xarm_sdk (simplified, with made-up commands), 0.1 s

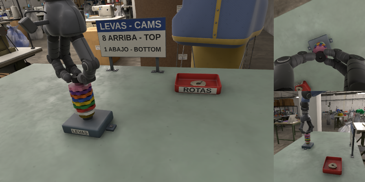R 889 -76 140, 0 1 -100, -11 -99 0, 21, tips 0 -21 157, 15 21 160, -15 24 160. Camera 1140 293 315, -70 -54 -46, -58 81 -8
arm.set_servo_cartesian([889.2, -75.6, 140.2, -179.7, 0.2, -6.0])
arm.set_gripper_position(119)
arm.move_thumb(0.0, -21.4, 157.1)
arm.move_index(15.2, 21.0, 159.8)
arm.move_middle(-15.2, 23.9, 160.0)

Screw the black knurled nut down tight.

arm.set_servo_cartesian([888.2, -74.3, 140.5, -180.2, 0.3, -32.6])
arm.set_gripper_position(31)
arm.move_thumb(0.0, -10.6, 151.1)
arm.move_index(15.2, 8.9, 154.4)
arm.move_middle(-15.2, 10.9, 154.9)
